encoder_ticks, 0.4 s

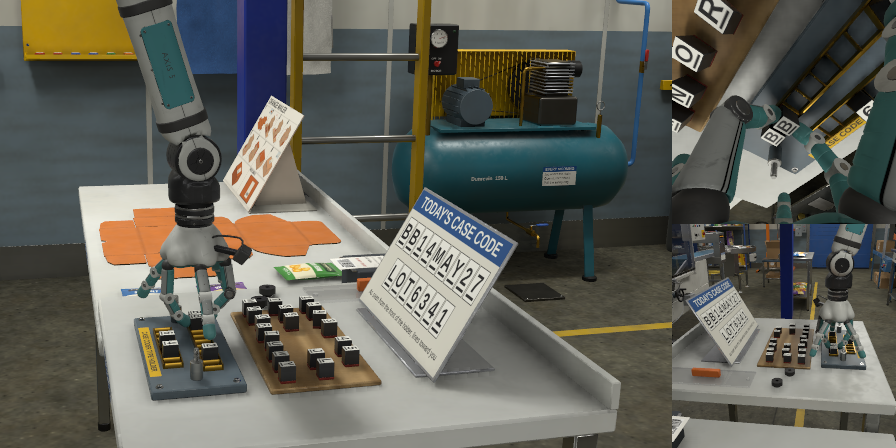R joints -1 50 113 0 17 -157, 514 11 32, 0 0 -100, -93 36 0, 86, tips 0 -18 145, 111 -36 130, 9 14 147, -69 95 129, -111 -36 130. Torso joints 863. Base. Camera 178 -1453 563, 35 90 -25, 93 -35 2
2032,2617,3332,2043,2241,263,86,0,-18,145,111,-36,130,9,14,147,-69,95,129,-111,-36,130,863,0,0,2048

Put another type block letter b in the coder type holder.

2032,2617,3332,2043,2240,263,92,0,-25,145,112,-37,129,12,19,147,-69,95,129,-112,-37,129,863,0,0,2048
